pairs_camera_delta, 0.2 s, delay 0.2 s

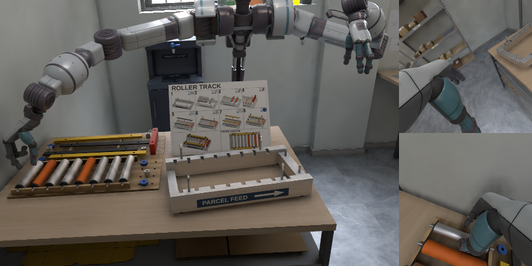R -645 109 1229, 23 96 14, -97 22 8, 21, tips 21 29 153, 23 86 155, 9 54 93. L 616 -271 1318, 5 91 42, -4 -42 91, 119, tips 21 14 152, 30 -130 154, 6 -130 154. Base. Camera 1512, -5 -91 -42

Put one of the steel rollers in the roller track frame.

R: position x=+6 y=+31 z=+13 rotation rx=+0.0 ry=-0.5 rz=-0.2 grip=-1 thumb thumb_x=+0 thumb_y=+1 thumb_z=-1 index index_x=-1 index_y=+0 index_z=+0 middle middle_x=-1 middle_y=+0 middle_z=-1 | L: position x=+0 y=+0 z=+0 thumb thumb_x=+0 thumb_y=+0 thumb_z=+0 index index_x=+0 index_y=+0 index_z=+0 | base forward=+0 left=+0 turn_left=+0.0
